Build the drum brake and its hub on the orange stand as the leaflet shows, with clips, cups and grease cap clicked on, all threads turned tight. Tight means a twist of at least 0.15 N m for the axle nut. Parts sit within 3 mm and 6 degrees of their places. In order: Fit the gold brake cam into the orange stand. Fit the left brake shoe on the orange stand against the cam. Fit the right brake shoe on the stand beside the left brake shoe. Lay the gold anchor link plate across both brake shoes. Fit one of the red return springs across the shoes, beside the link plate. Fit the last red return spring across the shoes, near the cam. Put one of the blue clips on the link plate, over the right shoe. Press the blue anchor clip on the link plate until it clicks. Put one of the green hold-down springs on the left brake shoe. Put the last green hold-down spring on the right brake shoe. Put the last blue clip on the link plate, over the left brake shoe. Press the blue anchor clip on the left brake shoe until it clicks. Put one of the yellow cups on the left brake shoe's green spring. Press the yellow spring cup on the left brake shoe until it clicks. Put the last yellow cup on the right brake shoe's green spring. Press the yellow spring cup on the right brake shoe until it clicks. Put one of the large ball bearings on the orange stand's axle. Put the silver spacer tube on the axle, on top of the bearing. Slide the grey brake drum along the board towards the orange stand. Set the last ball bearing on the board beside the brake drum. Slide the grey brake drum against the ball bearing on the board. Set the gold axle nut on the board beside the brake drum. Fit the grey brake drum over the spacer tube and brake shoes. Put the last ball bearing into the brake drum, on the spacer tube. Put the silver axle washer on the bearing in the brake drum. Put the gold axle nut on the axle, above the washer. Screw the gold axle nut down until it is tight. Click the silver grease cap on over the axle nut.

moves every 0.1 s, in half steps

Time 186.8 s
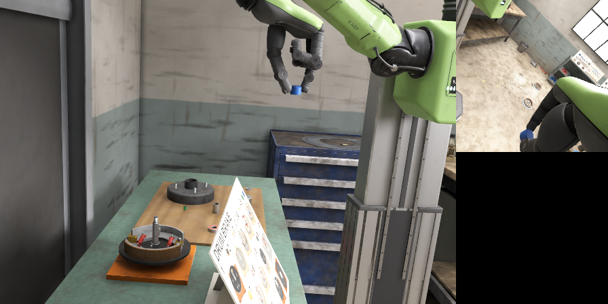C513 R527509420511599492599490513005t515532624i516560626m507544568r490541560e533456477

R436548540525540492500
R428554548527546492500
R429558554529548491500
R432560561529548491500
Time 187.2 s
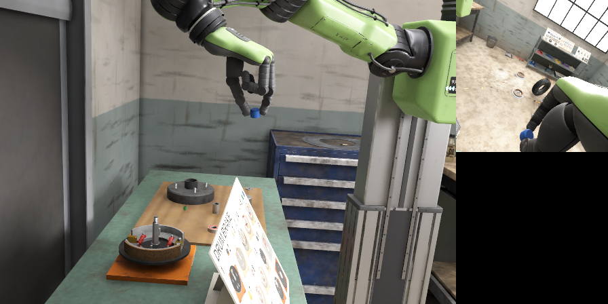C513 R513520430517598507596484478005t515532624i516560626m507544568r490541560e526467482

R434564567529548491500
R434566573527550492500
R434568578524548490500
R436570583522546491500
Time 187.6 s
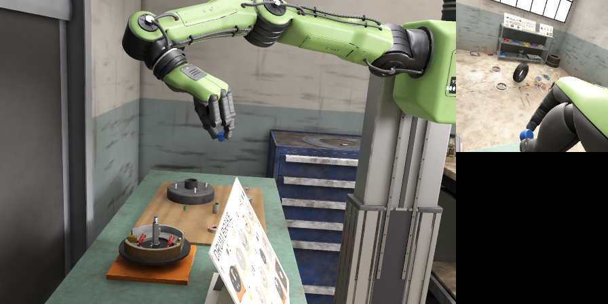C513 R497536449532593518577486437005t515532624i516560626m507544568r490541560e518480491

R443572585519542495500
R448572587517540495500
R452572590514538497500t501506498
R457572592509534501500t501506499i501495499
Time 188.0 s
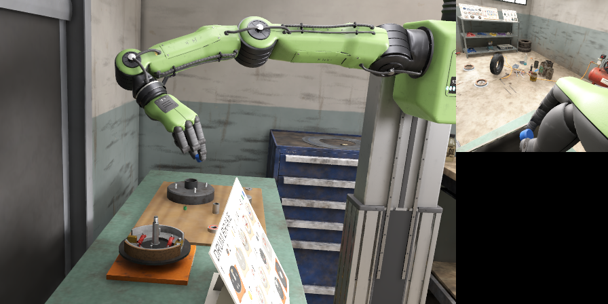C513 R487550466540590518556492418005t515532624i516560626m507544568r490541560e514492504

R461576593505530502500
R465578591502528506500
R469580592499524509500
R475582589497518514500
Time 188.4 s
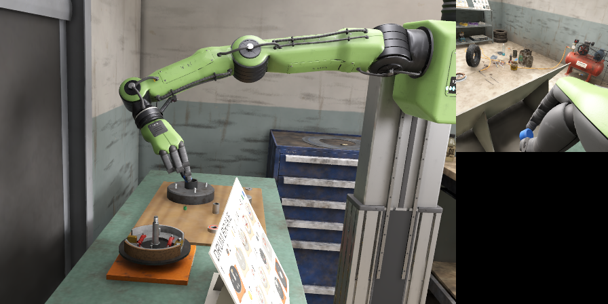C513 R479570489539591510536495407005t516533625i516561626m507544568r490541560e513502518

R480586585494514517500
R484588584490508523500i501493497
R488594580488502529500t501507498i501492497m500500499
R494598573486496536500t501508498m500500498r500501499
